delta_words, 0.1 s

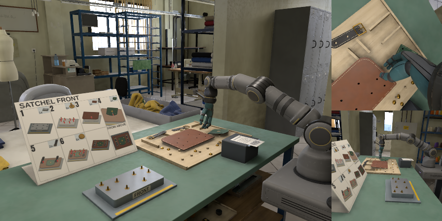R 183 381 1249, -50 72 -48, 52 70 50, 21, tips 13 31 104, 17 64 106, 4 65 106. Base. Camera 450, 0 24 97, 100 1 0

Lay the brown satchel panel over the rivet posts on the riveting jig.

R right 1 down 3 away 2t500500500i500500500m500500500 B500500500
